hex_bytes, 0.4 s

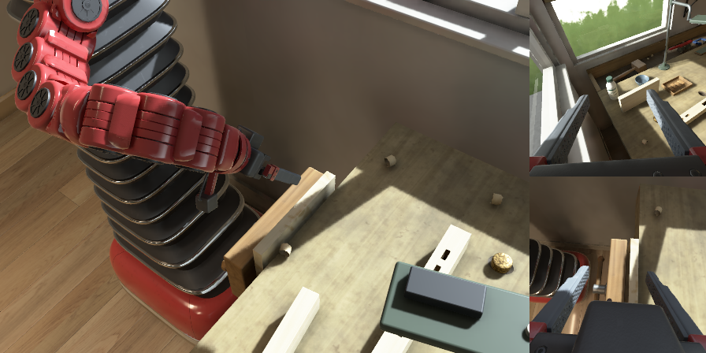R -43 716 629, 38 80 47, 77 0 -64, 80. L 352 434 745, 45 38 -81, -89 8 -46, 80. Camera 846, -6 76 65, 100 8 0

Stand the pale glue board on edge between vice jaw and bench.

8018027FB8088027F30128018028027FF800800000
